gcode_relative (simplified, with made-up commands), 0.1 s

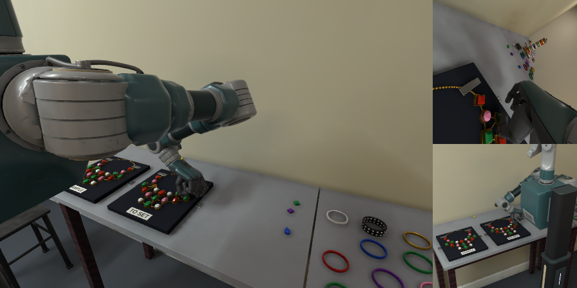R 403 -66 27, -27 -12 -96, 22 -97 6, 13, tips 16 28 104, 18 68 108, 6 44 74, -10 40 66, -22 39 59. Base. Camera -107 -435 491, 82 43 -39, 45 -89 -3

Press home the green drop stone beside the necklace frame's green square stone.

G91 G1 X0.0 Y0.0 Z0.0 A0.0 B0.0 C0.0 S16.1
M100 (thumb) -0.3 -1.4 0.3
